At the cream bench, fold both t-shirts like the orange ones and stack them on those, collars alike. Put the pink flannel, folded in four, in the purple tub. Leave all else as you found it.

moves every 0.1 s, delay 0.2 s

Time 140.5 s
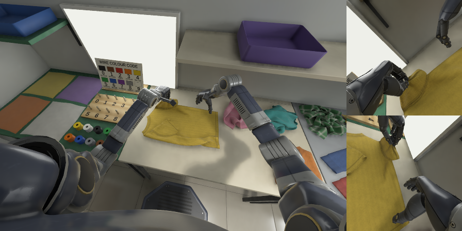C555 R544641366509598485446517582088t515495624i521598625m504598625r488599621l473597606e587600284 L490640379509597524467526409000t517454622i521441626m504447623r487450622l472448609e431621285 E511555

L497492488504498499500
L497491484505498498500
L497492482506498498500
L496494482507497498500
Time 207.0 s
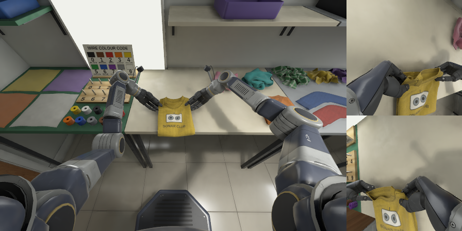C552 R519627370418535456501579562000t516540624i522555625m504552625r488548621l473550610e592578303 L483627369582535454499421439000t514462624i520447626m504447625r488453622l472451609e441606299 E500552

hold
L500500499500500500500
hold
hold
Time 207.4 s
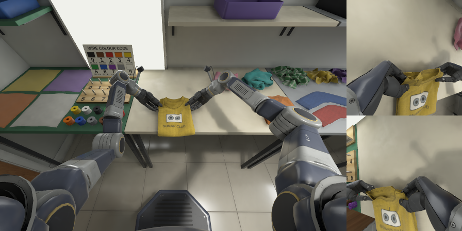C552 R519627370418536456501578562000t516540624i522555625m504552625r488548621l473550610e591579303 L483627369582536454500421439000t514462624i520447626m504447625r488453622l472451609e441606299 E500552

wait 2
R500498498
R500498498499500500500
R500499499
R500499499500500500500
R500499499
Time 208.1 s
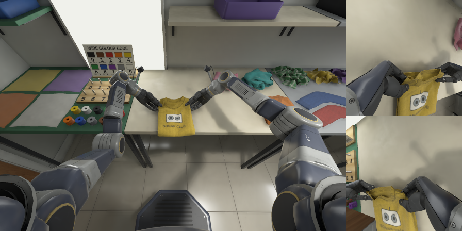C552 R519627370418535456501579562000t516540624i522555625m504552625r488548621l473550610e592578303 L483627369582535454500421439000t514462624i520447626m504447625r488453622l472451609e441606299 E500552

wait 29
Rm500495498 Lt503479492
Rt501514495i499492497m500498499r500502500l499502500 L500499499t502484494i500510496m501504498r499498500l500498500
Rt500504499i499498499m500502500r500507500l500505500 Lt501494498i501502498m500499499r499493500l499494500
Rt499497500i499502500m500505500r500508500l500507500 Lt501501500i501496499m500496500r500490500l499491500
Rt499496501i499502500m500505501r500508500 Lm500496500l500493500
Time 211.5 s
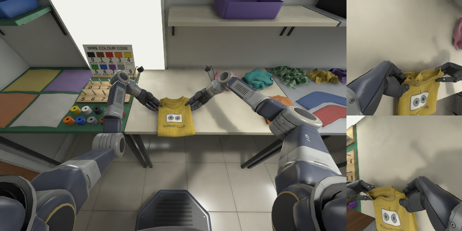C552 R519627370418535456501579562000t516540624i522555625m504552625r488549621l472551609e591578303 L483627369582535454500421439001t514462624i520447626m504447625r487452622l472450609e441606299 E500552

Rt499496501i500502500m500505501l500506500 Lt500502501i500497500m500497501r500495500l500495500
Rt500495500i500504500m500505500r500505500l500506500 Lt500505501i500495500m500495501r500495500l500494500
Rl500506500 L500499500t500504500i500496500m500497500l501495500
R500499500m500502500 Li500498500l501497500
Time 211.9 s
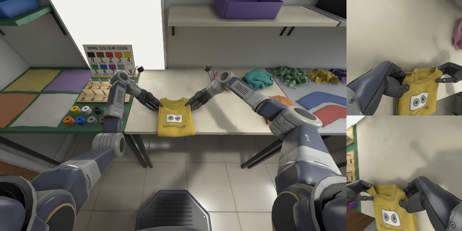C552 R519627370418535456501579562007t515536625i521558625m504558626r488558621l473559609e591578303 L483627369582535454500421439007t515464624i521442625m504442625r487442622l472441609e441606299 E500552

Rt500499500
R499498499t500497500i500503500m500503500r500504500l500503500 Lt500503500i500497500m500497500r500497500l500497500
Rm500503500 L499498499r500497500
R500499499 Lm500497500l500497500
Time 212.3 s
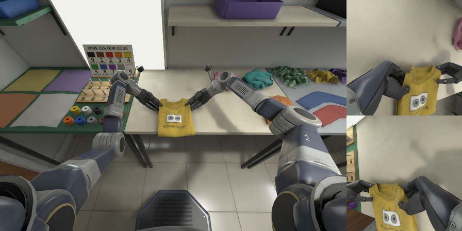C552 R519627370418535455501579561013t515533624i521561625m504561625r488561621l473564610e591578303 L483627369582535454500421439013t515467624i521439625m504440625r488439622l473437609e441606300 E500552

hold
Rt500496500i500504500m500503500r500503500l500504500 Lt500504500i500497500m500496500r500496500l500496500
Rm500503500 Ll500497500
R500499499 L500499499
hold
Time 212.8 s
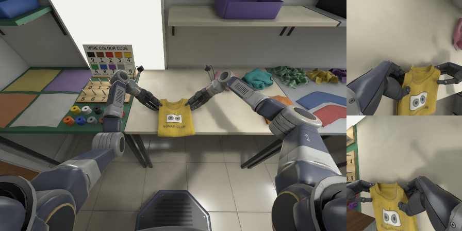C552 R519627370418535456501579562020t515530624i521564625m504564625r488565621l472567610e591578303 L482627369582535454500421439020t515470624i521436625m504436625r488435622l473433609e441606300 E500552

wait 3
R504499500m500501500r500501500 L496499501i500499500m500499500l500499500
R509498501t500498500i500502500m500503500r500503500l500502500 L490499502t500502500i500497500m500497500r500498500l500497500
R515497501 L484498502
R520496500501500500500t500496500i500504500m500504500r500504500l500504500 L480496501502500500500t500504500i500496500m500496500r500496500l500496500
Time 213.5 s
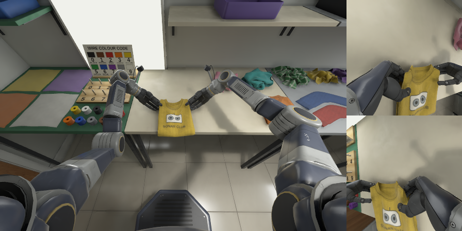C552 R520627370418535455501579562025t515527624i521567625m504567625r488567621l472570610e591578303 L482627370582535454500421439025t515473624i521433625m504433625r487432622l473431609e441606300 E500552

R524492499506500500500t500496500i500504500m500504500r500504500l500504500 L475491500506500500500t500504500i500496500m500497500r500496500l500496500
R526488497511500500500t500496500i500504500l500504500 L473488498510500500500t500504500m500497500r500496500
R521487494513500500500t500496500i500504500m500504500r500504500l500504500 L479487495513500500500t500504500i500496500m500496500r500496500l500496500
R514488491513500500500t500496500i500503500l500504500e522500480 L486487493514500500500t500504500r500497500
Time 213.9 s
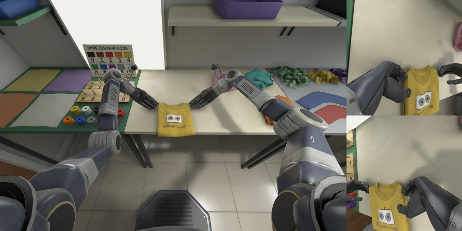C552 R528625371418537457501577564033t515523624i521571625m504571625r488572621l472573610e595578300 L473625371582537456500424436033t515477624i521429625m504429625r487429622l472426609e438605300 E500552

R509489487514500500500t500496500i500504500m500504500r500504500l500504500e522502477 L490489489514500500500t500504500i500496500m500496500r500496500l500496500
R508489484515500500500t501496500m500503500r500503500e522504474 L492489485514500499500t500504500i500497500m500497500l500497500
R506489481515500500500t501496500i500503500m500503500r500503500l500503500 L494490481514501499500t501504500i500497500m500497500r500497500l500496500
R505490479514500500500t500496500i500503500m500503500r500503500l500503500 L494490480515501500500t501504500i500497500m500497500r500497500l500497500
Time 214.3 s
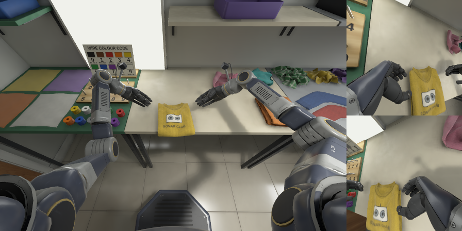C552 R535620368418545465501562579042t514519624i521576625m504576625r488576621l472578610e606578291 L466620369582546464500438421042t514481624i521425625m504425625r487424622l472422609e435611294 E500552

R504493479514500500500m500503500r500503500 L495492480515500500500i500497500m500497500r500497500l500497500
R504495480515500500500t500497500i500503500m500503500r500503500l500502500 L497495480514500500500t500503500i500497500m500497500r500497500l500498500
R503497482515500500500 L498497481514500499500
R503498483514499500500i500502500r500502500l500502500 L498499483515500499500i500498500r500498500l500498500
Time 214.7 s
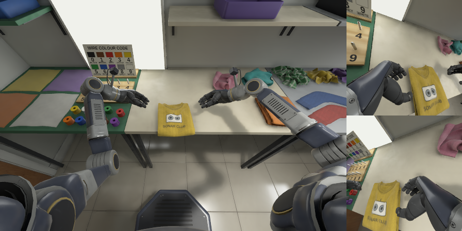C552 R538616360418552476501543590050t515514624i521579625m504579625r488580621l472582610e614582277 L464616361582552475500458409050t515486624i521421625m504421625r487420622l472418609e436619284 E500552

R503499483514499500500m500501500e503515471 L499500484515500500500t500501500l500499500
R503500483514500500500t500499500i500501500m500501500l500502500e501515470 L499500484514501500500t500501500m500499500l500499500
R502500483514500500500i500501500m500501500e499517470 L499500484514501500500t500501500i500499500r500499500
R502500483515500500500t500498500i500502500m500502500r500501500e495520469 L499500484514500499500t500502500i500499500m500498500r500499500l500499500
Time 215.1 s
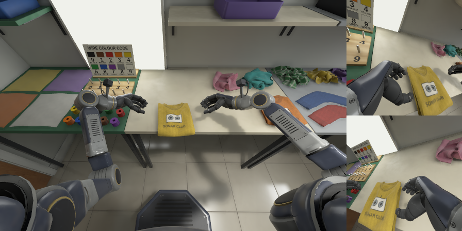C552 R539616353418556488501522598054t515512624i521581625m504581625r487582621l472584610e617589263 L463616354582556488500479402054t515488624i521418625m504419625r487418622l472416609e439625272 E500552

R502501484515500500500i500501500m500501500 L499501483514500499500r500499500
R502501484514500500500i500501500m500501500r500502500l501501500 L499501483514500500500i500499500r500499500l500499500
R502502483514500500500 L499502484514500500500r500499500
R502503483514500500500t500499500i500501500m500501500 L499503484514500500500t500501500i500499500m500499500r500499500l500499500
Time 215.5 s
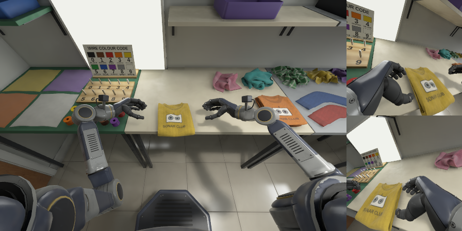C552 R540616347418557501501499600057t515511624i521583625m504583625r487583621l472586610e615597249 L463616348582557500499500400057t515489624i521417625m504417625r487417622l472415609e442630260 E500552

R502503484514500500500 L499504483514500500500
R501504484514499500500i500501500 L499504484515500499500i500499500r500499500
R500504484514499499500e473519472 L499504484515500499500
R499504484515499499500e486506475 L499505484514500500500
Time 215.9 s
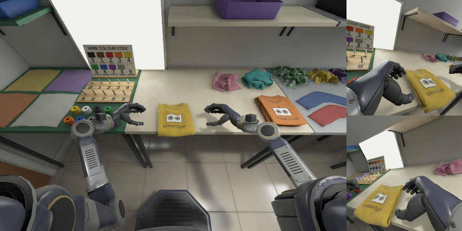C552 R541617341418556514502478598059t515510624i521584625m504584625r487584621l473587610e606608235 L462617342582557512500522402059t515490624i521417625m504416625r487416622l472413609e446631247 E500552

R500504486513499500500e509486481 L500506486512501500500
R501506488511500500500e523474489 L500506488510501500500
R501506491508500499500e520477495 L500505491508500500500
R501504494505500500500e513486498 L500503493506500500500
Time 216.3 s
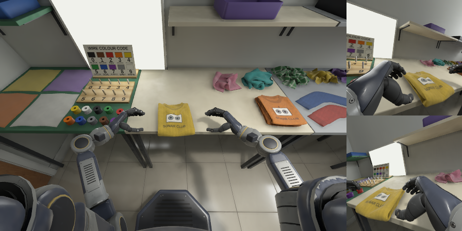C552 R541619335418552525501458591059t515510624i521584625m504584625r487584621l473587610e601610224 L462620336582552524499542409059t515490624i521416625m504416625r487415622l472413609e451631236 E500552

R499501496503500500500e507493500
hold
R499499499
hold
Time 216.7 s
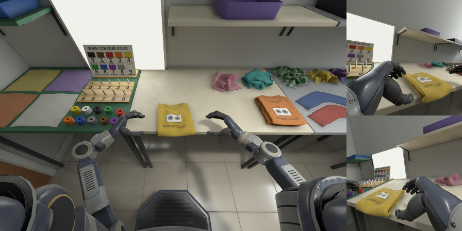C552 R542621332418550529501450587059t515510624i521584625m504584625r487584621l473587610e607603222 L462621333582550528499550413059t515490624i521416625m504416625r487415622l472413609e452630232 E500552

hold
R499499501 L499500501 B499500500
R499499503 L499500503 B496500500
R499499506 L499500505 B493499500
R499499507 L499499507 B491499500
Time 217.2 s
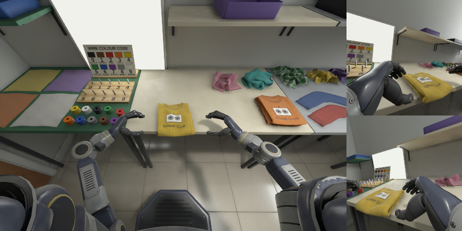C552 R542621333418550529501450587059t515510624i521584625m504584625r487584621l473587610e607603223 L462621334582550528499550413059t515490624i521416625m504416625r487415622l472413609e452630232 E500552

R499499509 L499499509 B490499499
R498500512 L498500511 B488499499
R497500514 L498500513 B486499500
R498499514 L498500513 B485499500
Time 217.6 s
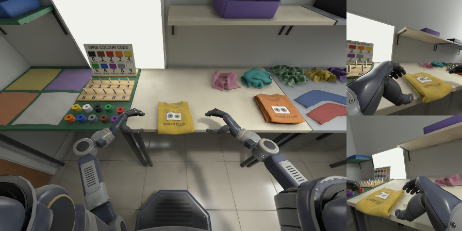C552 R541621336418550529501450587059t515510624i521584625m504584625r487584621l473587610e608604226 L462621337582550528499550413059t515490624i521416625m504416625r487415622l472413609e451631235 E500552

R498499513 L498499513 B485499499
R498500513 L498499514 B485499499
R498499514 L498499514 B486499500
R498499513 L498500512 B487499500
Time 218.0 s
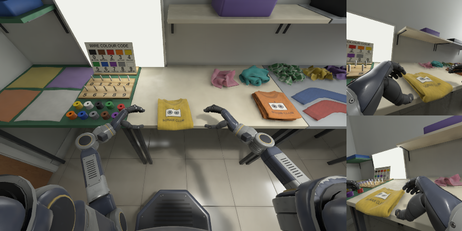C552 R541621343418550529500450587059t515510624i521584625m504584625r487584621l473587610e608605233 L461621343582550528499550413059t515490624i521416625m504416625r487415622l472413609e449631241 E500552

R499500511500500500500e502498513 L498500510 B489499499
R499499508 L499500508 B490499499
R499499506 L499499507501499500500 B492499500
R499499504 L499499504 B495500500
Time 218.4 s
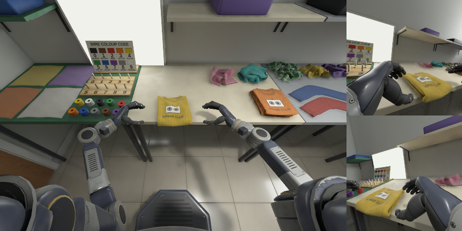C552 R540621348418550529500450587059t515510624i521584625m504584625r487584621l473587610e609605239 L461621349582550528499550413059t515490624i521416625m504416625r487415622l472413609e447632246 E500552

R500499502
R499500501
L499500500
hold
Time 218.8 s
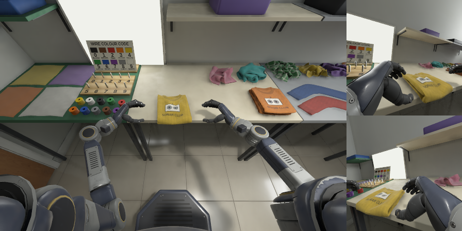C552 R540621351418550529501450587059t515510624i521584625m504584625r487584621l473587610e609605242 L460621351582550529500550414059t515490624i521416625m504416625r487415622l472413609e446632247 E500552

hold
hold
Re492509498
Re484517495
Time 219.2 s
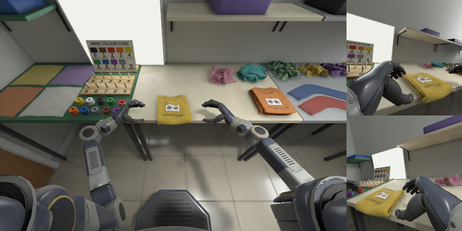C552 R540621351418550529501450587059t515510624i521584625m504584625r487584621l473587610e609605242 L460621351582550529500550414059t515490624i521416625m504416625r487415622l472413609e446632247 E500552

Re479520494
Re476521494
Re473522496
Re471522497
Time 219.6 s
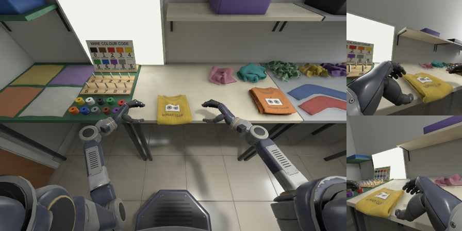C552 R540621351418550529501450587059t515510624i521584625m504584625r487584621l473587610e603611239 L460621351582550529500550414059t515490624i521416625m504416625r487415622l472413609e447632247 E500552

Re468522499
Re465521501
Re463518503
Re463516505
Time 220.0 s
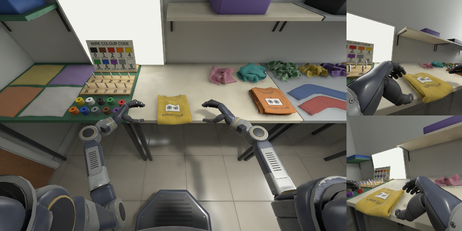C552 R540621351418550529501450587059t515510624i521584625m504584625r487584621l473587610e590621238 L460621351582550529500550414059t515490624i521416625m504416625r487415622l472413609e447632247 E500552

Re465513507
Re473509506
hold
hold
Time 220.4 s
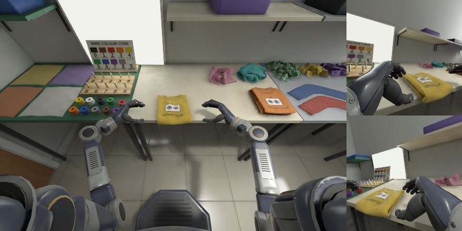C552 R540621351418550529501450587059t515510624i521584625m504584625r487584621l473587610e574628239 L460621351582550529500550414059t515490624i521416625m504416625r487415622l472413609e447632247 E500552

hold
R500500499 L500500499
R500502497502500500500 L500502497502500500500
R500505495505500500500 L500505495505500500500
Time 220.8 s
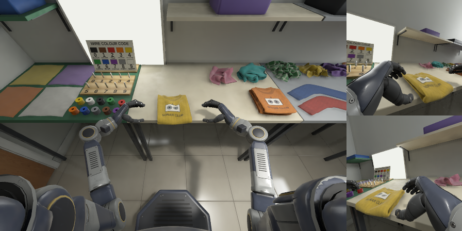C552 R540621351418550529501450587059t515510624i521584625m504584625r487584621l473587610e571629240 L460621351582550529500550414059t515490624i521416625m504416625r487415622l472413609e447632247 E500552

R500508494508500500500 L501508494508500500500
R499511493510500500500 L502511493510500500500
R498513492513499500500 L503513492513500500500
R498514492514499500500 L504514492514500500500
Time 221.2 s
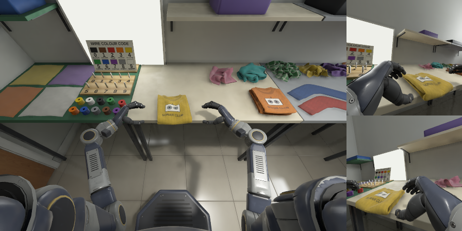C552 R540623349418548533501444583059t515510624i521584625m504584625r487584621l473587610e565630239 L461623350582548532500556417059t515490624i521416625m504416625r487415622l472413609e448632244 E500552

R498514494514500500500 L506514494513500499500
R497512496513500500500 L508512496513500499500
R495511499513500500500 L509512499513500500500
R491511501513500500500 L511511501514500501500
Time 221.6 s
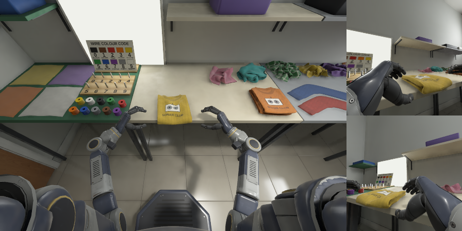C552 R539629347418540541501429570059t515510624i521584625m504584625r487584621l473587610e553631239 L462629347582540541500571430059t515490624i521416625m504416625r487415622l472413609e449631240 E500552

R486510504513500499500 L514510504513500500500
R482508507512500499500 L517510505512500500500
R480506507509500500500 L518507505509501501500
R479503505505500500500 L519503505505501501500
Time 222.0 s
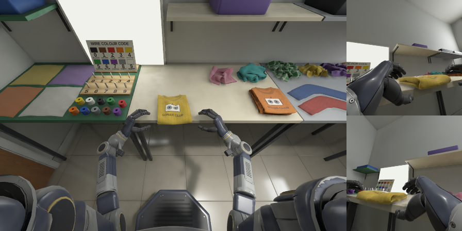C552 R535633348418531548500416555059t515510624i521584625m504584625r487584621l473587610e557631239 L467634348582531548500584445059t515490624i521416625m504416625r487415622l472413609e449631240 E500552

R479500503 L521501504502500500500
R479499502501500500500 L522500502
R482498502 L519499501
R486496501t500501500i500499500m500499500r500499500 L514496502t500499500i500501500m500501500r500501500l501501500
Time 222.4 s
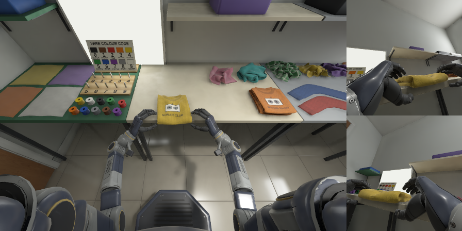C552 R526635351418527551500412547059t515510624i521584625m504584625r487584621l473587610e561631241 L476636351582527550500588453059t515490624i521416625m504416625r487415622l472413609e448632242 E500552

R492489501 L508489502
R496483501t500502500i500497500m500498500r500498500l500497500 L504482501m501500500r500503500l500503500
R498483504t500506500r500494500l500494500 L501482502t500494500i500503500m500501500r500506500l500506500
R499488506t500503500i500497500m500497500r500497500l500499499 L500487504t500497500m500503500r500503500l500502500
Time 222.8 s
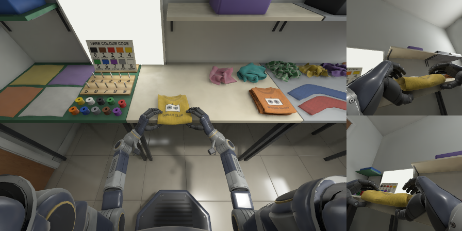C552 R520633352418527551500412547058t515510624i521584625m504583625r487584621l473587610e560631241 L482634352582527550500588453058t515490624i521417625m504417625r487416622l473414609e447632242 E500552

R500493507t500506500i500497500r500495500l500496499 L500492505t500494500i500503500m500502500r500504500l500504500
R500496507t500499500i500499500m500499500r500501500l500501500 L501495505t500501500i500501500m500502500r500499500l500498500
Rt500499500 Lt500501500
R500499500 Ll500498500
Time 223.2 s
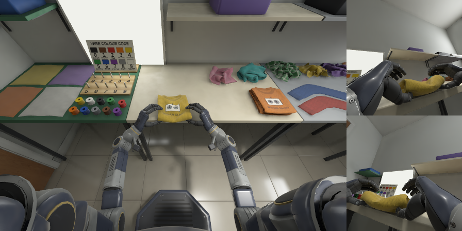C552 R519628355418527551500412547051t515514624i521580625m504581625r487579621l473582609e563631243 L483628354582527550500588453052t515486624i521419625m504419625r487420622l472419609e447632243 E500552

L499499499
hold
hold
hold
hold
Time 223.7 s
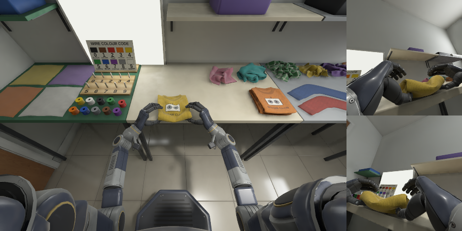C552 R519627356418527551500412547052t515514624i521580625m504581625r487581621l473583609e565631244 L483627354582527550500588453052t515487624i521420625m504419625r487419622l472417609e447632243 E500552

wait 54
R500500499t500503500i500499500m500499500r500494500l500494500 L500500499t500497500i500501500m500501500r500506500l500506500
R500501498t500509500i500495500m500497500 L500501498t500490499i500505499m500503499
R500502498t500501500i500499500m500499500 L500502497t500498500i500501500m500501500
R500502498t500508499i500495499m500497499r500497500l500497500 L500502498t500492499i500505500m500503500r500503500l500503500
R500501497t500502500i500496500m500496500 L500502498t500499501i500502501
R500501497t500504500i500495500m500495500r500496500l500496500 L500502498t500497500i500505500m500505500r500504500l500504500
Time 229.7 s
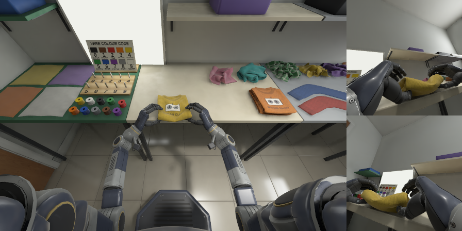C552 R519628355418527551500412547045t515518624i521577625m504579625r487575621l473577609e564631244 L483628354582527550500588453045t515482624i521422625m504421625r487425622l472423609e447632243 E500552

R500501498t500502500i500496500m500496500 L499502498t500498500i500505500m500505500
R500502498t500503500i500495500m500495500r500496500l500496500 L499501498t500496500i500506500m500505500r500505500l500504500
R500502498t500503500i500495500m500495500r500497500l500497500 L500501498i500505500m500505500
R501502498t500503500i500496500m500495500r500496500l500496500 L500502497t500497500i500505500m500505500r500505500l500505500
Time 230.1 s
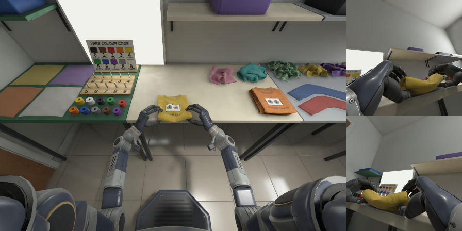C552 R519629355418527551500412547035t515522624i521571625m504573625r487571621l473573609e563631243 L483629353582527550500588453036t515478624i521428625m504427625r487429622l472427609e447632243 E500552

R500501497t500503500i500496500m500495500r500496500l500496500 L500502497t500496500i500504500m500505500
R500501497t500503500i500496500m500495500r500496500l500495500 L500502498t500496500i500505500m500505500r500504500l500505500
R500502498t500503500i500496500m500495500r500496500 L500502498t500496500m500505500
R500502498t500504500i500495500m500495500r500496500l500495500 L500502498t500496500i500505500m500505500r500505500l500505500
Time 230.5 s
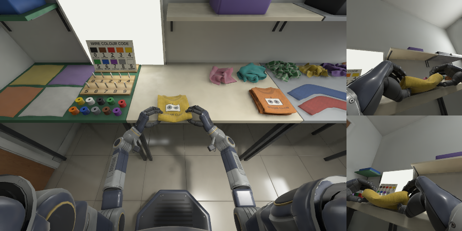C552 R519630354418527551500412547026t515525624i521566625m504567625r488566621l472568610e563631243 L483630353582527550500588453026t515474624i521434625m504433625r487434622l472432609e447632242 E500552

R500501498m500496500r500496500 L500501498t500496500m500505500
R500502497t499504500i500495500m500495500r500496500l500495500 L499501498t500496500i500505500m500505500r500505500l500505500
Rt499504500m500496500r500496500 L499502498t500495500m500504500
R500501498t500504500 L500502498t500495500
